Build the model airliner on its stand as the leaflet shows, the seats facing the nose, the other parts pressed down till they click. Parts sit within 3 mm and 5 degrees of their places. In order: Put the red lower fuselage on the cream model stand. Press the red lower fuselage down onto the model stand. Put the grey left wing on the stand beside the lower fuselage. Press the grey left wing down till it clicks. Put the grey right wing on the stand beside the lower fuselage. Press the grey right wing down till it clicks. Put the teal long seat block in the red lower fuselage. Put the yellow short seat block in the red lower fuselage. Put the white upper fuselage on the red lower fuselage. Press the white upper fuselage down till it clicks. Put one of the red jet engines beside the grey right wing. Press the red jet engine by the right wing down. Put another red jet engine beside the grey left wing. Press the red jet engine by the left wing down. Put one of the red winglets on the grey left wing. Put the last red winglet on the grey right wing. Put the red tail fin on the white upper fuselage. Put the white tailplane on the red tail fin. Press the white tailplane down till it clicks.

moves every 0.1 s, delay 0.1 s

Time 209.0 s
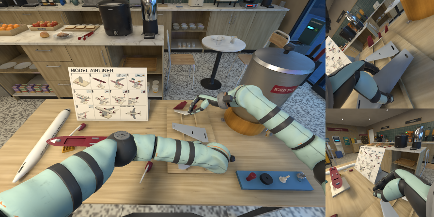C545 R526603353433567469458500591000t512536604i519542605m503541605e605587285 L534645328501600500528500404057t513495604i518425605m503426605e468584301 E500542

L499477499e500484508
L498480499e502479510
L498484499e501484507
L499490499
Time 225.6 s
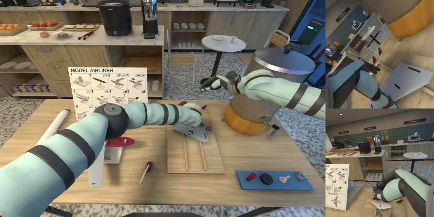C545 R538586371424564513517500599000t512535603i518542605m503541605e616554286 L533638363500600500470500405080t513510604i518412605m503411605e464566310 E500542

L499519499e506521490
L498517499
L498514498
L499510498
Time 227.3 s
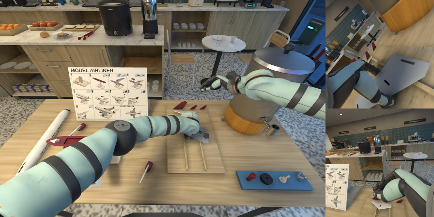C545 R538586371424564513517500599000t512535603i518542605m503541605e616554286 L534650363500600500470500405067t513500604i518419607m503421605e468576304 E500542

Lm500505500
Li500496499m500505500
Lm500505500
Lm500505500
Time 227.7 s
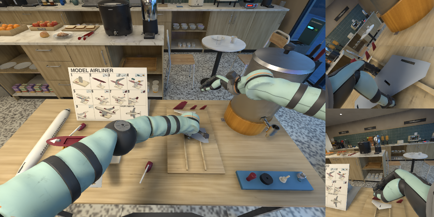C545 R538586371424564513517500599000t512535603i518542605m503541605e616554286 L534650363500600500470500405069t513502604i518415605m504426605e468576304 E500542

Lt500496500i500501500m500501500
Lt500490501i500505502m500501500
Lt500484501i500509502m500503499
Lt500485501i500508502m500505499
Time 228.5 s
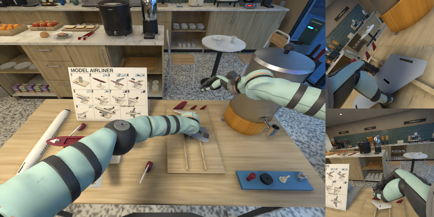C545 R538586371424564513517500599000t512535603i518542605m503541605e616554286 L534650363500600500470500405059t513496605i518419607m503430605e468576305 E500542

L499489498
L498485498
L498482499
L499478499t501487500m500502500
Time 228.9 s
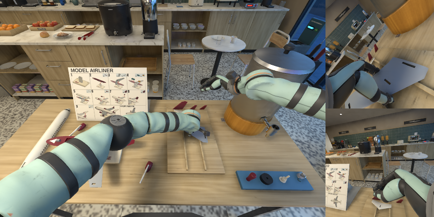C545 R538586371424564513517500599000t512535603i518542605m503541605e616554286 L533645363500600500470500405057t512496605i518419607m503432605e466574306 E500542

L499476498
L499479498
L499483499
L499490498
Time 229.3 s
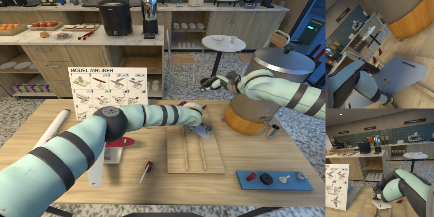C545 R538586371424564513517500599000t512535603i518542605m503541605e616554286 L534636363500600500470500405057t512496605i518419607m503432605e462568310 E500542

hold
hold
L494490499500505499500
L488483498499510499500
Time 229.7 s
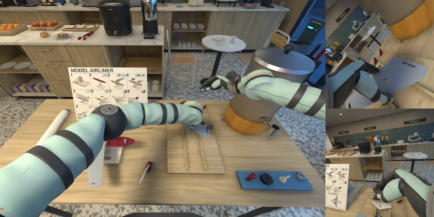C545 R538586371424564513517500599000t512535603i518542605m503541605e616554286 L533635363500600500469500405057t512496605i518419607m503432605e462567310 E500542

L479480498498513498500e468485511
R497497498 L470479498498516498500
R492492497 L462479497498518498500
R485486495500498499500i500498500 L458481496497518498500
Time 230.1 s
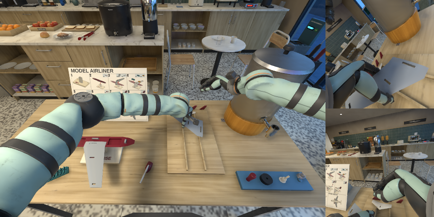C545 R538586371424564513517500599000t512535603i518542605m503541605e616555286 L523627362502600498449499414057t512496605i518419607m503432605e447561315 E500542

R475486492500497499500 L455484496497518498500
R465490489500497500500 L454485496497518498500
R457495487500496500500 L454486497497517498500
R452498485500496499500 L454488497497517499500
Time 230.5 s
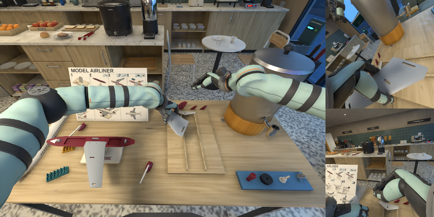C545 R526582367424565509512500599000t512535603i518542606m503541605e613554290 L504620361504600494428499431057t512496605i518419607m503432605e425557315 E500542

R451501485500497500500 L453490496496518499500
R451503485501496500500e473511522 L453491496496518499500
R451505485501496500500 L454492497497518499500
R452506485500496500500 L454493497497518499500i499506501
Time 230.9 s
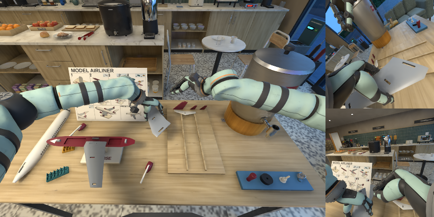C545 R504583361424565505506499600000t512535603i518542606m503541605e604559299 L484616360503599489412497452057t512496605i518419607m503432605e409558309 E500542

R452507485500496499500 L453494496496518500500
R453508486500497499500i500498499 L453495496496518500500
R453510486500497500500 L454497497497518500500
R454511485500496500500e462512513 L454500497497518500500
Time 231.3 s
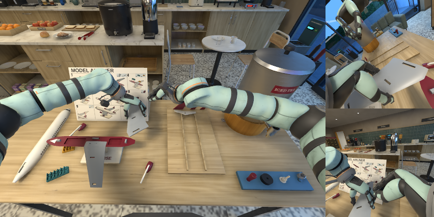C545 R480588354425566500500500600000t512535603i519542605m503541605e584567309 L462615358500599484402497481058t512496605i518419607m503432605e399561303 E500542

R454511485500496500500e462510510 L455502496496517501500
R455512486500496500500e460512507 L455504496496517501500
R455514486501497500500e459512504 L458507496497518501500
R456516486501497500500 L463512496497518502500e512511505
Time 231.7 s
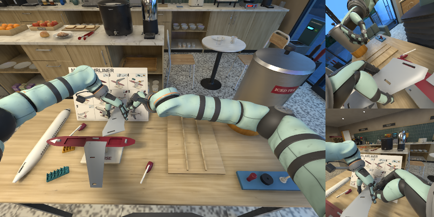C545 R460594348425566496494500600000t512535603i519542605m503541605e567572313 L442617357495598480400496508058t512496605i517419607m503432605e398562302 E500542

R457517487500496500500 L471516497497517502500e518515507
R458519488500496500500 L480518498498515502500e521516508
R461520488501497500500 L490516498499511502500e520513509
R465521489501497500500 L497513498499508502500e518510506
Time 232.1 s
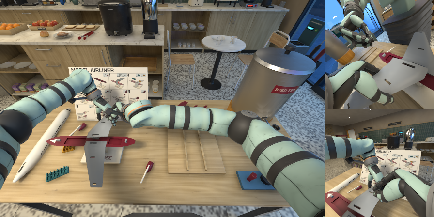C545 R442602343426567492489500599000t512535603i519542605m503541605e553575312 L432624356489597479404496528058t512496605i517419607m503432605e403567304 E500542

R472521491500497500500 L499506497e512506506
R480520494500497500500
R488516496i499497499 L501498498
R494512497500499500500t501503499
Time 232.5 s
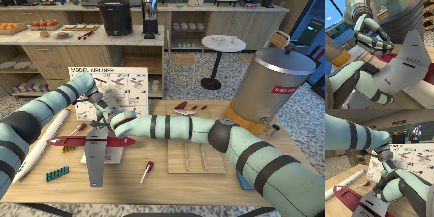C545 R430612340427567488484500599000t512535603i519542605m503541605e540579308 L431627356487597478406495533058t512496605i517419607m503432605e407570306 E500542

R498506499
hold
R502499499501500500500
hold
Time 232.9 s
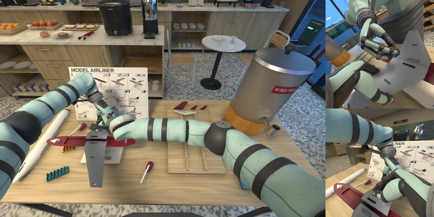C545 R429615340427567488484500599000t512535603i518542605m503541605e538581307 L431627356487597478406495533058t512496605i517419607m503432605e407570306 E500542

R501498499
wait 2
R502498499i500498499 L502498498m501501501
R503498499t501502499 L504498498
R503498499
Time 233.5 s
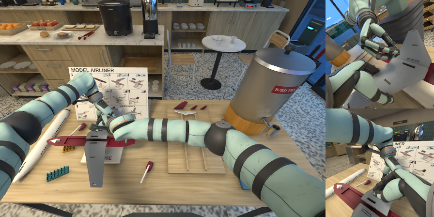C545 R429615340427567488483499599000t512535603i518542605m503541605e538581307 L432627356487597478406495533058t512496605i517419607m503432605e407570306 E500542

hold
L501498498
hold
L501499498
R500500498 L501501498
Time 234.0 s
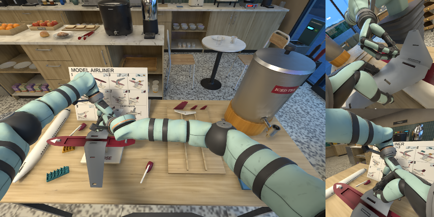C545 R430615340427567488484499599000t512535603i519542605m503541605e538581307 L432627356487597479406495533058t512496605i518419607m504431606e407570306 E500542

R499502498 L501502498
R498503498 L501501499
R498503497 L501500499
R498503497499500500500 L501500498
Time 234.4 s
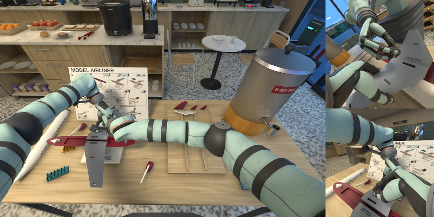C545 R429616339427567488484499599000t512535603i519542605m503541605e537582306 L432628356487597478406495533058t512496605i518419607m504431606e407571306 E500542

R498503498 L501501498
R499503498 L501501498
R499502497 L501501498
Lt502487500m500503499
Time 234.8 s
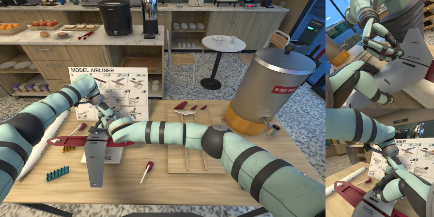C545 R427618339427567487483500599000t512535603i519542605m503541605e536582306 L432630356487597478406495533058t512496605i518419607m504431606e408571306 E500542

hold
hold
R494507498e491496499
R488514497e483494497
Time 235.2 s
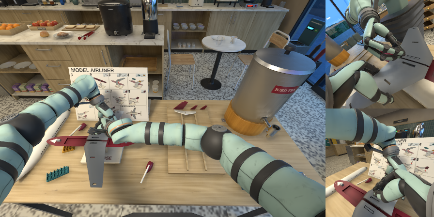C545 R427619339427567488484500599000t512535603i519542605m503541605e536583305 L432630356487597478406495533058t513496605i518419607m504431606e408571306 E500542

R492512497e487496497
R498508498e494497498
R501506498e497498499
R502506499e497498499
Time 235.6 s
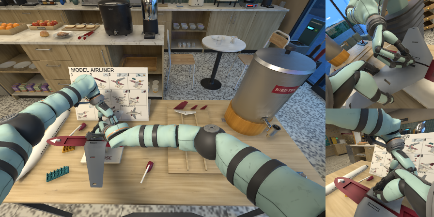C545 R423624338427567487483500599000t512535603i519542605m503541605e531581304 L432630356487597478406495533058t513496605i518419607m504432605e408571306 E500542

R502508499500500500500e496499499
R502510498t500503500e496499499 L501499499
R502510498e497499499
Ri499495499m500498502e497499499
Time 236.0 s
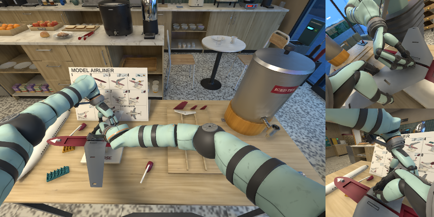C545 R423625339426566488483500599000t512535603i519542605m504540603e529580305 L432630356487597478406495533058t512496605i517419607m503432605e408572306 E500542

R502502498m500498502
R503494498
R508485499 L501496499
R513476501i499499499m500501499 L501495498
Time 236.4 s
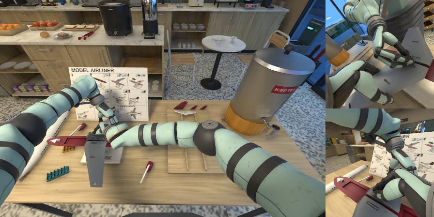C545 R424624338427567487483500599000t512534604i518541605m504539606e532577307 L432630356487597478406495533058t513496605i518419607m504432605e409572306 E500542

R515474501 L501495498501500500500
R514477500 L501495498
R508485498
R503494498 L501495498
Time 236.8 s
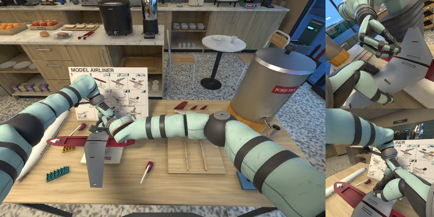C545 R429615339427567488484500599000t512535604i518543605m504541605e538573310 L432630356487597479406494533058t513496605i518419607m504431606e408571305 E500542

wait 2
Lt502491500i499504501m500502500
Lt501497500i500501500m500501500
Lt500501500i500499500m500499500
Lt500501500i500499500
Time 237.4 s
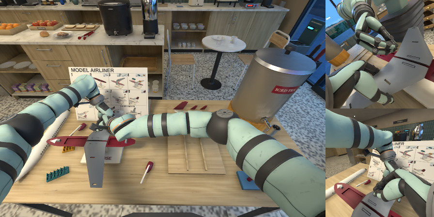C545 R430614339427567487483500599000t512535604i518543605m504541605e538572310 L432630356487597479406494533059t512496605i517418606m503430606e408571305 E500542

Lt500502501i500499500m500498500
Lm500498500
Rt500502499 Lt500506500i500499500m500493499
Ri500497500 Lt500507499i500496499m501486499
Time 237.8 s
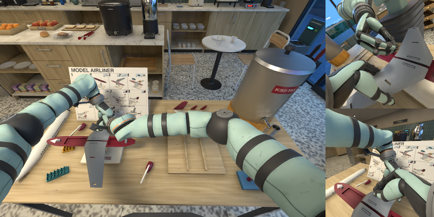C545 R430614339427567487483500599000t512535604i518543605m504541605e538572310 L432629356487597479406494533066t512500606i517417606m503426606e407571305 E500542

Lt501507499i500495499m501483498
Li500495498m500490499
R501498499 Lt500503499m500498500
L501497499
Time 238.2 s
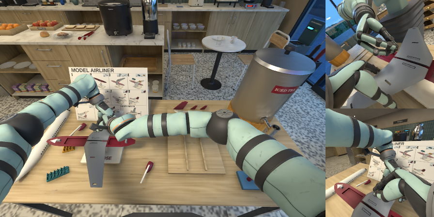C545 R430614339427567487483500599000t512535604i518542606m504541605e538572310 L432629356487597479406495533080t513506604i517414605m504411605e408571306 E500542

L501494499t500501500
L502488499i500498499m500501500
L503482500i500499500
L503477501e502495503
